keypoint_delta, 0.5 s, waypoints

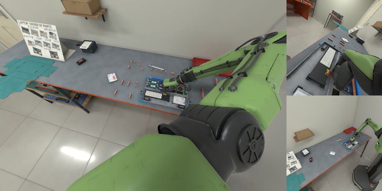R 167 613 405, -5 100 -2, -96 -4 28, 0, tips 21 45 80, 17 47 124, 6 44 75, -10 40 66. Base. Camera 646, 0 86 52, 100 0 0

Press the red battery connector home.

R497506502501499498501499498t501500501i500502501m500500500r500500500
